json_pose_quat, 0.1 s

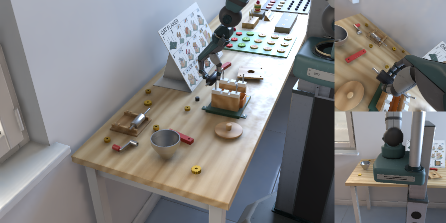R 123 -385 183, 5 29 -95, 0 -96 -29, 24, tips 15 27 124, 21 66 125, 3 66 125. Base. Camera 1256 140 849, -70 -46 -54, -52 86 -5
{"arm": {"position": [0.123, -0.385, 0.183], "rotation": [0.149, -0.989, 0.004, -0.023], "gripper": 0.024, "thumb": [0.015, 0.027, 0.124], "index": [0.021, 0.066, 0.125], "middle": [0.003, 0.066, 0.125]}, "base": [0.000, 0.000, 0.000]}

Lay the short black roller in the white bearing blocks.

{"arm": {"position": [0.083, -0.387, 0.184], "rotation": [0.247, -0.969, -0.005, 0.000], "gripper": 0.010, "thumb": [0.016, 0.042, 0.119], "index": [0.020, 0.055, 0.122], "middle": [0.004, 0.061, 0.123]}, "base": [0.000, 0.000, -0.001]}
